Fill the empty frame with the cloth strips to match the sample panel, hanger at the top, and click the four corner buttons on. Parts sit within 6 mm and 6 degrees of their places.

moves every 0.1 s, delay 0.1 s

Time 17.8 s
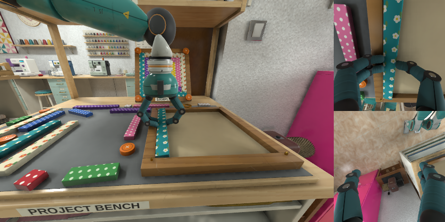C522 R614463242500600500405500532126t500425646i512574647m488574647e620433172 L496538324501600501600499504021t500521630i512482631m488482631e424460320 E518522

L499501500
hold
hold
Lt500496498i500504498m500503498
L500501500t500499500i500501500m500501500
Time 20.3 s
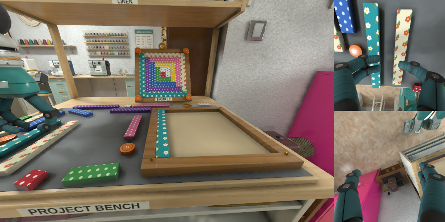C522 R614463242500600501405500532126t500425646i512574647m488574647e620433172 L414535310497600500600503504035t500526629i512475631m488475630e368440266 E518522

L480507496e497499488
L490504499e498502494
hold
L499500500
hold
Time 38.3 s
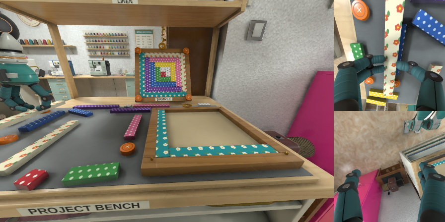C522 R614463242500600500405500532126t500425646i512574647m488574647e620433172 L395531339497600500600503505021t500522629i512484630m488484630e371444275 E518522

L560498498
L561500498501500499500
L561500498e515505527
L560500498e519505531
L561500498500501499500e523506533
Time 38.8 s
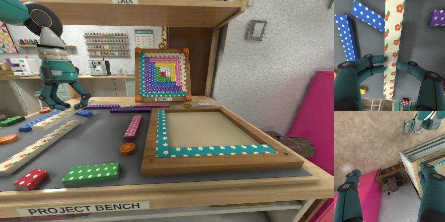C522 R614463242500600500405500532126t500425646i512574647m488574647e620433171 L432531337497600501600503505021t500522629i512484630m488484630e378447289 E518522

L561502497500501499500e527507534
L561500497
L560500497501500499500
L560500498
L560500498
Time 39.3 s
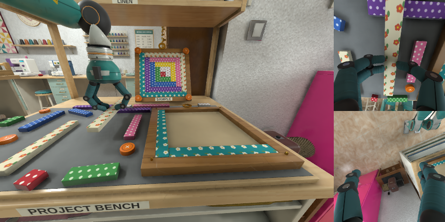C522 R614463242500600500405500532126t500425646i512574647m488574647e620433172 L466531335498600502600502504021t500522629i512484630m488484630e397452308 E518522

L561500497500500499500e546507528
L561500498e548504524
L561500498501500499500
L560500497
L560500497501501499500
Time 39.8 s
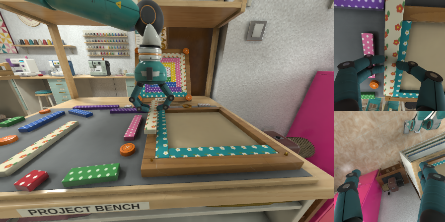C522 R614464242500600500405500532126t500425646i512574647m488574647e620433171 L496531333499600503600501504021t500522629i512484630m488484630e425456320 E518522

L560500498
L561500498
L561500497501500499500e559504500
L560500497e558503495
L560499498t500494497i500504499m500503499
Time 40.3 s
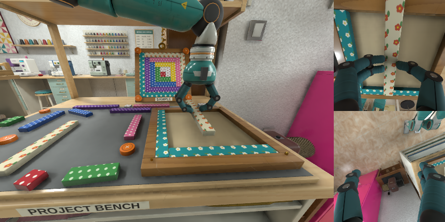C522 R614463242500600500405500532126t500425646i512574647m488574647e620433172 L529531332499600503600501504021t500522629i512484630m488484630e457459321 E518522

L557500498501500499500
L545505498
L532507498
L517505500501501499500
L507503501
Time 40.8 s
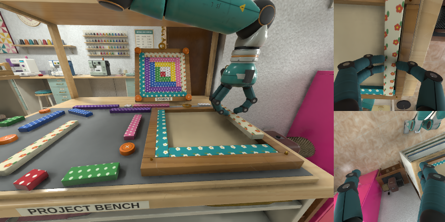C522 R614463242500600500405500532126t500425646i512574647m488574647e620433172 L551533330500600504600500503021t500522629i512483631m488483631e478463314 E518522

L502501500501500499500
hold
L500500501
hold
hold
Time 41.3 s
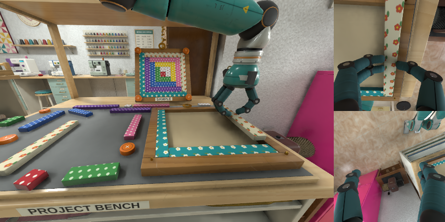C522 R614463242500600500405500532126t500425646i512574647m488574647e620433172 L552533330501600505600499503021t500522629i512483631m488483631e479463313 E518522

L500502500500499501500
L499504500500498501500
L500505500
L500505500
L500504497
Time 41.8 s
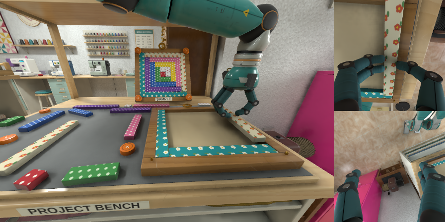C522 R614463242500600500405500532126t500425646i512574647m488574647e620433172 L552535330500600504600500505021t500522629i512483631m488483631e479464313 E518522

L500502495
L500503496497500500500
L500504499495500500500
L501505501
L502505501
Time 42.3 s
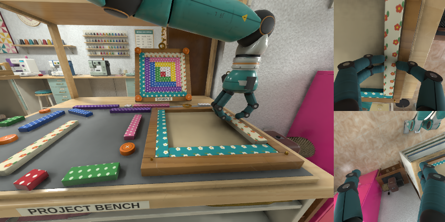C522 R614463242500600500405500532126t500425646i512574647m488574647e620433172 L552537329500600500600500505021t500522629i512483631m488483631e480466313 E518522

L502504501
L502503501
hold
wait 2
L501501500t500498499i500502499m500502499
Lt500501500i500501500m500501500
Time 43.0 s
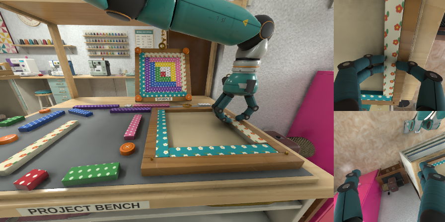C522 R614463242500600500405500532126t500425646i512574647m488574647e620433172 L552539330500600500600500505021t500521629i512483631m488483631e481467312 E518522

Lt500502500i500499500m500499500
Lt500503500i500497500m500497500
L500496500t500505500i500495500m500495500
L499490500t500507502i500492500m500492500
L495488500t500503501m500494500
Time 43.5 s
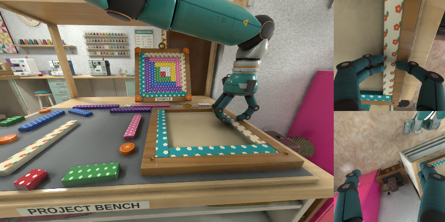C522 R614463242500600500405500532126t500425646i512574647m488574647e620433172 L552537329500600500600500505028t500525629i512480631m488480631e481466312 E518522

L487489499i500496499
L471494496
L455498493t500499500
L445500491
L442500491499500501500
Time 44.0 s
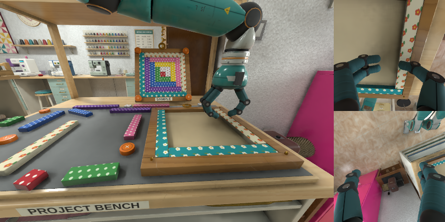C522 R614463242500600500405500532126t500425646i512574647m488574647e620433172 L537534328500600501600500505035t500527630i512475631m488475631e461462320 E518522

L440501491
L440501490
L439500490e444490498
L440500491499500502500e447490494
L439500491e445491489
